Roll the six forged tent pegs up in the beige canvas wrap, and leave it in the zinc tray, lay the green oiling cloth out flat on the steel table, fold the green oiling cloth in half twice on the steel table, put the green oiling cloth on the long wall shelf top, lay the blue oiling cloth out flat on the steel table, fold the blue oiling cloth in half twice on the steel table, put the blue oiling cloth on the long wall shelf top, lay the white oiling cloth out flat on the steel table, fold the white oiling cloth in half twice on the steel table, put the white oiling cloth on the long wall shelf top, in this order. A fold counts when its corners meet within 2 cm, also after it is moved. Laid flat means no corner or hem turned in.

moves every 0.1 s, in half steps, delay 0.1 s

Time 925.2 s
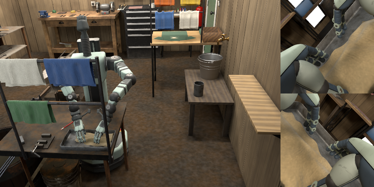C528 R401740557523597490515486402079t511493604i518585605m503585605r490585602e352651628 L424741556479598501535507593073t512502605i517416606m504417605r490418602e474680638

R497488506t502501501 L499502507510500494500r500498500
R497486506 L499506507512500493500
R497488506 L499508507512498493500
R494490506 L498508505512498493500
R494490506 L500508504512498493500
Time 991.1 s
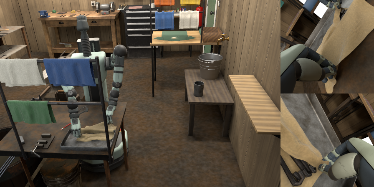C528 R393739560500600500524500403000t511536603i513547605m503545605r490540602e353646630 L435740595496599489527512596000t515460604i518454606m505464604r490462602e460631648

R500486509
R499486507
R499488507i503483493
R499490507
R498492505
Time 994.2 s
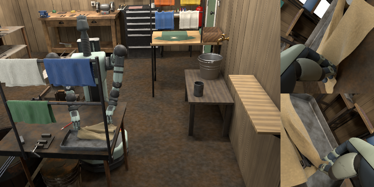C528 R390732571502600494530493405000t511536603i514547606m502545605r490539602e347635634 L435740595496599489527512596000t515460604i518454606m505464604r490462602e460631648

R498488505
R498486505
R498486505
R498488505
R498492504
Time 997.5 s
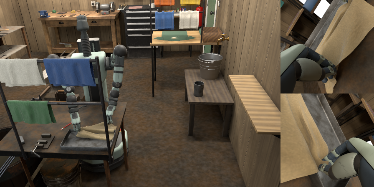C528 R389739574500600500530500405000t511536603i514547606m502545605r490539602e348638633 L435740595496599489527512596000t515460604i518454606m505464604r490462602e460631648

R495506503
R497504502
R498502501t504515494i503486495m501495498r500502500
R500500500t502504499i503494498m501499499r500506500
R501498497t501493501i502503499m501505500r500511500
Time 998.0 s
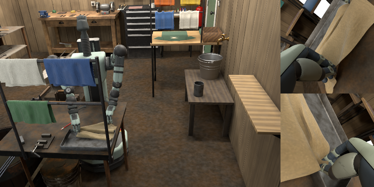C528 R388740574500600500530500405000t512536603i515547606m503545605r490539602e348639632 L435740595496599489527512596000t515460604i518454606m505464604r490462602e460631648

R501498497t500496501i501500499m500502500r500506500
R502500495t500492501i501503499m500506500r500506500
R502500495m500503500
Rt500490501i500506500m500505500r500505500
R499498498t500493501i500502501m500502501r500502500
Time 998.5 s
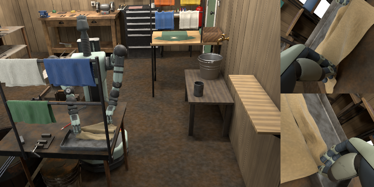C528 R389740572500600500530500405009t512529604i518550605m503550605r490550602e348640632 L435740595496599489527512596000t515460604i518454606m505464604r490462602e460631648

R498494501497498499500t500490500i500504500m500504500r500505500
R498490504495496498500t500491500i500503500m500504500
R493478504494494497500t501491500m500503500
R490470506491494496500
R487464505488492495500
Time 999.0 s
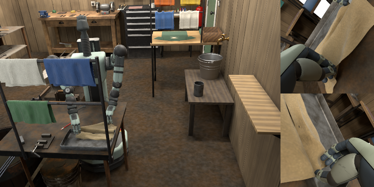C528 R388737572502600496534496406024t513519604i518555605m503556605r490556602e345637633 L435740595496599489527512596000t515460604i518454606m505464604r490462602e460631648

R485466506488492495500t500503500
R480470509486490492500t500505500
R477472516483486491500t500505500
R473474522481484490500
R469476527481484490500
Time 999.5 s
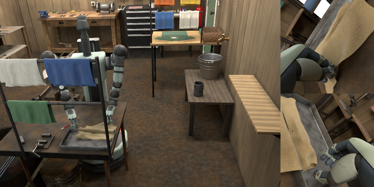C528 R383729574509598483542481411021t513522604i518555605m503556605r490556602e335631636 L435740595496599489527512596000t515460604i518454606m505464604r490462602e460631648

R470478528483486491500
R472482527486490492500
R480488521490492494500
R487492514494494497500
hold
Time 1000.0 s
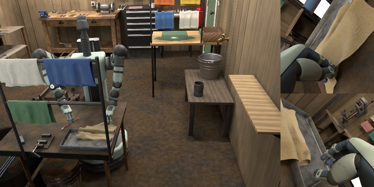C528 R377725580517594472549467419021t513523604i518555605m503556605r490556602e324630639 L435740595496599489527512596000t515460604i518454606m505464604r490462602e460631648

hold
hold
hold
hold
R501500502
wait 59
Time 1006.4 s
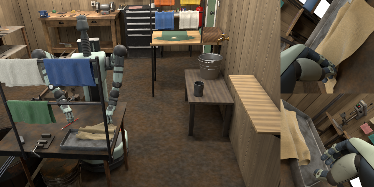C528 R377725581518594471549466420021t513523604i518555605m503556605r490556602e323630638 L435740595496599489527512596000t515460604i518454606m505464604r490462602e460631648

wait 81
R500502504496498498500i500501500r500501500
R501506511495496496500t499498500i500502500m500502500r500502500
R504512516492490493500r500502500
R509516520487484489500i500502500m500502500r500502500
R512522525485480486500t500497500i500503500m500503500r500503500
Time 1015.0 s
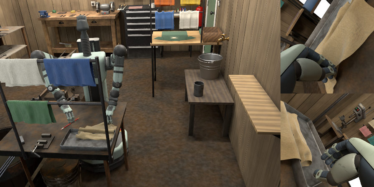C528 R378726583523592468552461424024t513521604i518557605m503557605r490558602e319635636 L435740595496599489527512596000t515460604i518454606m505464604r490462602e460631648

R512524525481480483500t500498500i500502500m500502500r500502500
R512526521481478483500t500496500i500504500m500504500r500504500
R511526515481478483500t500498500i500502500m500502500r500501500
R512528509482480485500t500496500i500503500m500504500r500503500
R514530504483484487500
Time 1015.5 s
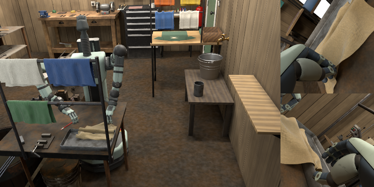C528 R381733587542582460558442443032t512517604i518561605m503561605r490562602e311655629 L435740595496599489527512596000t515460604i518454606m505464604r490462602e460631648

R515530503488486486500
R514532501490488487500
R516526500491490489500
R521520500493490492500m500499500
R526510497495494496500
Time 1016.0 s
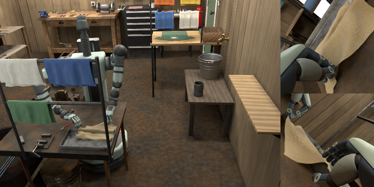C528 R386741587555572458557431456036t512515604i518563605m503564605r489564602e313671626 L435740595496599489527512596000t515460604i518454606m505464604r490462602e460631648

R530504492t500501500r500499500
R532500491r500499500
R531500489i500499500
R526500490
R518500495t500501500m500498500r500498500
